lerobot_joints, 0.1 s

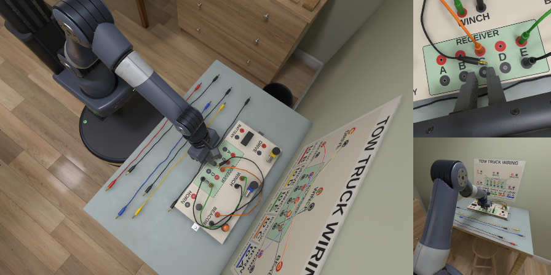R joints -1 40 77 -2 32 -1, 670 4 64, 51 -1 -86, 5 -100 4, 16. Torso joints 384. Base. Camera 708 -175 831, -13 29 -95, 80 59 7
{"j1.pos": -0.8, "j2.pos": 40.1, "j3.pos": 77.1, "j4.pos": -1.9, "j5.pos": 32.4, "j6.pos": -1.4, "grip.pos": 14, "t1.pos": 384.5, "forward.pos": 0.0, "left.pos": 0.0, "turn_left.pos": 0.0}

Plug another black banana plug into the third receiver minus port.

{"j1.pos": -1.9, "j2.pos": 41.2, "j3.pos": 70.9, "j4.pos": -5.3, "j5.pos": 43.4, "j6.pos": -6.7, "grip.pos": 23, "t1.pos": 384.4, "forward.pos": 0.0, "left.pos": 0.0, "turn_left.pos": 0.0}
